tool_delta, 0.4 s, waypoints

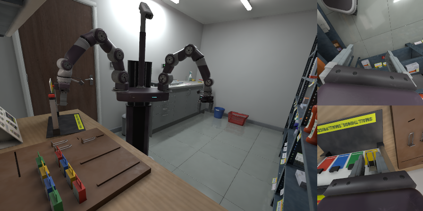R -552 257 820, -11 99 -8, 57 0 -82, 34. L 381 323 1060, 0 100 0, 95 0 31, 94. Base. Camera 438, 2 28 96, 100 -7 0

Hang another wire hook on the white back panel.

R523511465500501498500 L500500500 B500500500
